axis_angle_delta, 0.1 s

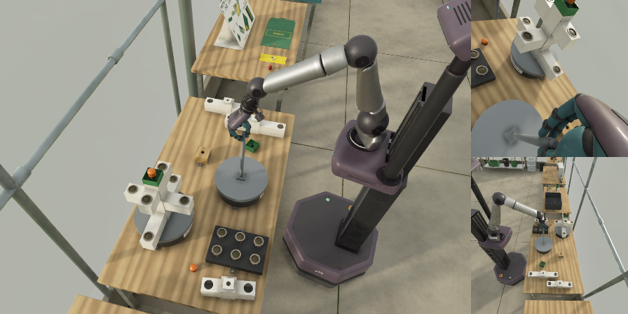R 512 215 368, -23 -16 -96, 78 56 -28, 10, tips 14 30 124, 24 54 125, 6 56 125, -10 43 56, -22 42 51. Base. Camera 183 1060 1359, 24 -58 -78, -91 -41 2

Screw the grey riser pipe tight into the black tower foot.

position: 0.0 -0.3 -0.1; rotation: 0.00 0.00 -1.00 38.0; gripper: 0.0; thumb: 0.2 1.4 -0.4; index: -0.2 -0.7 -0.3; middle: -0.1 -1.1 -0.5; ring: 0.0 0.0 0.0; little: 0.0 0.0 0.0
